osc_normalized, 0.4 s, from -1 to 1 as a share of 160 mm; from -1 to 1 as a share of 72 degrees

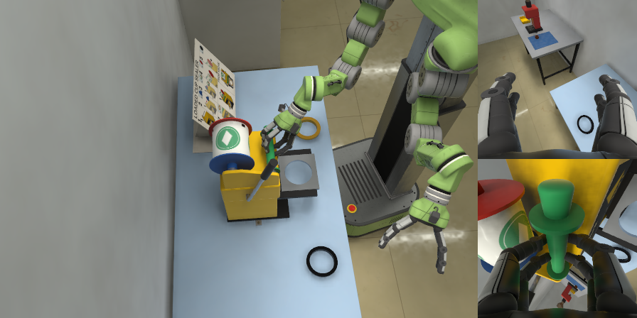R 562 91 353, 68 27 -69, -74 19 -65, 20, tips 18 -17 146, 18 18 145, -18 18 146, -18 -18 145. L 364 608 532, 57 58 -58, 71 -70 0, 126, tips 18 74 147, 18 -74 147, -18 -74 147, -18 74 147. Base. Camera 810 810 1667, -9 -48 -87, -95 30 -7

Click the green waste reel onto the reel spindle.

[0.014, 0.047, 0.003, 0.000, 0.000, 0.000, 0.92, -0.004, -0.007, 0.001, 0.000, 0.000, 0.000, 0.000, 0.000, 0.000, 0.000, 0.000, 0.000, -0.004, -0.013, 0.007, 0.000, 0.000, 0.000, -1.00, 0.000, 0.000, 0.000, 0.000, 0.000, 0.000, 0.000, 0.000, 0.000, 0.000, 0.000, 0.000, 0.000, 0.000, -0.001]
